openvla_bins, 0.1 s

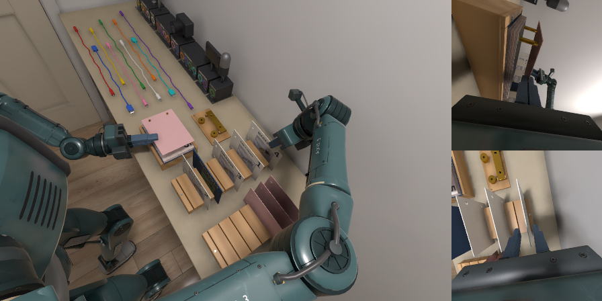R 151 -26 662, -32 24 92, 82 -42 40, 26. L -214 -36 673, 96 -15 23, 11 -55 -83, 0. Base. Camera 665, 14 -51 -85

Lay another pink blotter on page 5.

127 130 131 128 128 128 59 128 129 129 128 128 128 0 128 128 128
